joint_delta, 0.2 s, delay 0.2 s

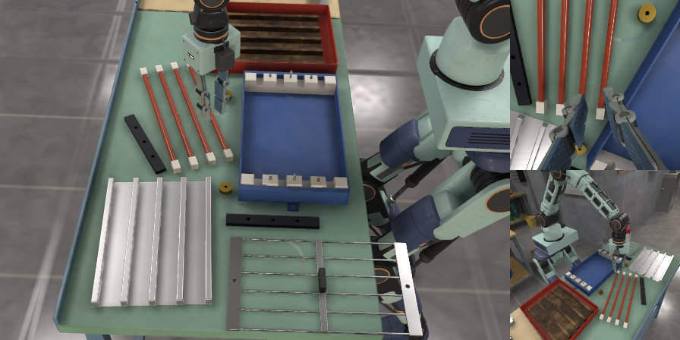R joints -5 37 3 96 -2 48 58, 548 69 95, 0 0 -100, -75 -66 0, 25. Torso joints 329. Base. Camera 476 982 941, -2 -66 -75, -100 -2 4

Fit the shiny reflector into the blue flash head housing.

R382568467371528558708500 B500500500
